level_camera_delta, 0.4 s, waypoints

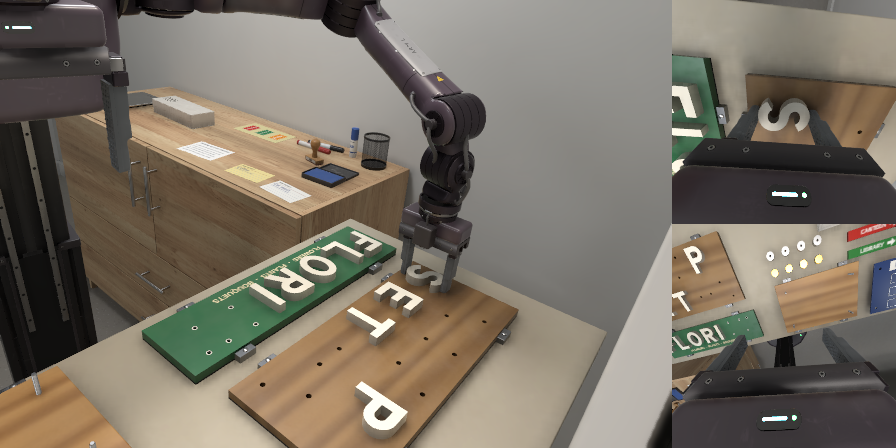R -221 157 359, 0 100 0, -76 0 -65, 110. L 200 464 720, 1 100 0, 77 -1 -64, 70. Base. Camera 479, 4 46 89, 100 -9 0

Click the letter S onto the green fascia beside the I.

R500500500500500500500 L499498501500500500484 B500500500
